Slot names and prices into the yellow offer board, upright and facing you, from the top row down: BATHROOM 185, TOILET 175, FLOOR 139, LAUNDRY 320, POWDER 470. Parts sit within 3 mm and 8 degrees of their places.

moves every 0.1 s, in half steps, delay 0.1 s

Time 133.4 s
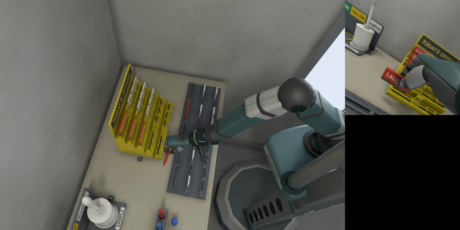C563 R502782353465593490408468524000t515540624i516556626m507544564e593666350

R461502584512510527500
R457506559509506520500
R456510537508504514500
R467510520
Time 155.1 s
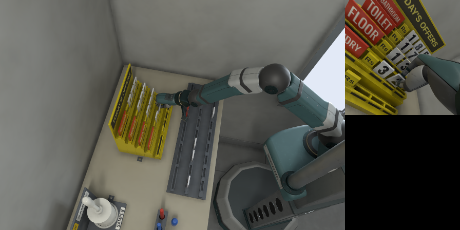C563 R493789411475595519408471527000t515537624i517552625m507544563e587681375

R497508495502500504500
R497508495
R497508499501500502500t502507498i501493498m500501499
R497504499t501502499i501497499m500500499
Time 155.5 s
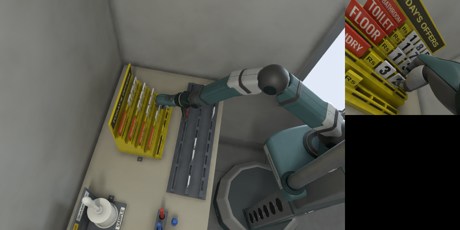C563 R492790411474595519409469527000t515537624i517553626m507544563e586682375

R500500500t500499500i500501500m500499500
R500498500t500496500i500503499m500499501
R500496500t500495500i499504499
Rt500491500i498511499m500500502
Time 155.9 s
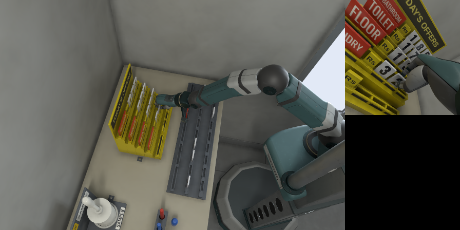C563 R492790411473594520409469527000t515534624i517555625m507544563e586682375

R502494499t500495500i498509500m500500506
R502484499t500498501
R503472496i500501501
R515460481499498498500m500500502
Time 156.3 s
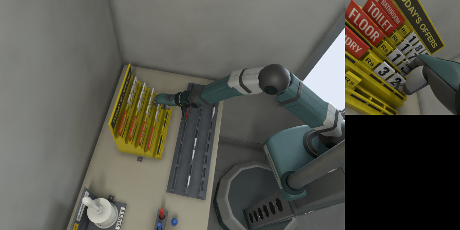C563 R492788411473594520409469527011t515528624i515565625m507544569e586681374

R528460460500494496500m500500502
R547478434498492492500
R560502416497488490500m499500502
R564516407499486489500m499500502
